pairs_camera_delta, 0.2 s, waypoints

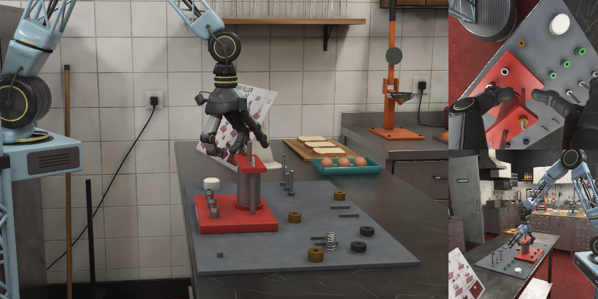R 6 12 1525, 1 98 20, 67 -15 73, 30, tips 0 -28 158, 30 124 157, 0 25 160, -30 125 156. Base. Camera 465, 0 -98 -20

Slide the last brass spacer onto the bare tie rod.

position x=-36 y=+23 z=+33 rotation rx=+0.2 ry=+7.2 rz=+2.0 grip=+1 thumb thumb_x=+0 thumb_y=+1 thumb_z=+1 index index_x=+0 index_y=-1 index_z=+0 middle middle_x=+0 middle_y=+0 middle_z=-1 ring ring_x=+0 ring_y=+0 ring_z=+0 | base forward=+0 left=+0 turn_left=+0.0
